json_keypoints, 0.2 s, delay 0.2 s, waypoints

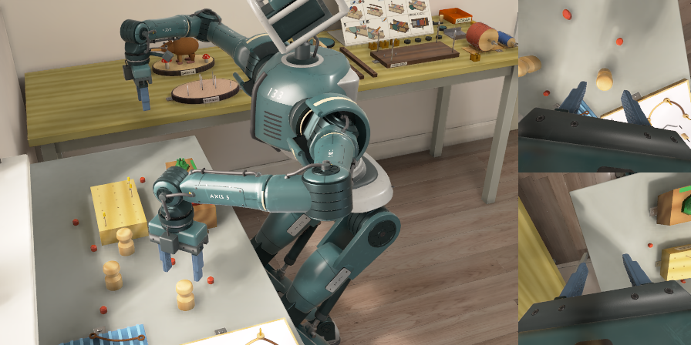R 375 -359 175, 0 1 -100, 0 100 1, 64. L 427 322 100, 0 -1 -100, -72 70 0, 64. Base. Camera 588 1346 970, -26 -81 -53, -95 33 -2
{"right": {"points": [375.7, -359.9, 295.2, 375.6, -400.5, 174.8, 375.3, -316.9, 175.6]}, "left": {"points": [426.5, 322.8, 220.1, 396.6, 351.1, 100.0, 456.6, 293.1, 100.3]}, "base": [0.0, 0.0, 0.000]}

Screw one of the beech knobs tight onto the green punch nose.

{"right": {"points": [374.4, -358.0, 294.8, 374.8, -400.0, 174.9, 374.2, -316.4, 174.7]}, "left": {"points": [426.8, 323.8, 163.6, 399.8, 349.4, 43.4, 454.0, 296.8, 43.7]}, "base": [-0.1, 0.1, 0.000]}
